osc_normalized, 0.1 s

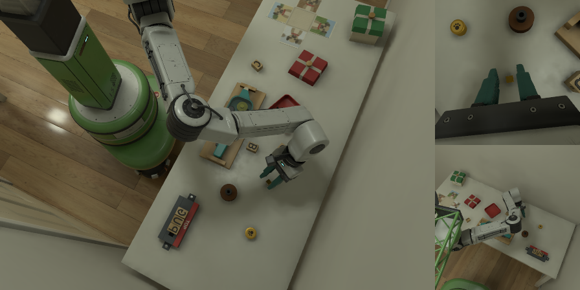R 744 -358 54, -41 -40 -82, -70 71 0, 33. Base. Camera 725 -641 1165, -14 31 -94, 97 22 -7

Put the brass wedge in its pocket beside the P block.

[-0.004, -0.006, -0.038, 0.000, 0.000, 0.000, 0.30, 0.000, 0.000, 0.000]
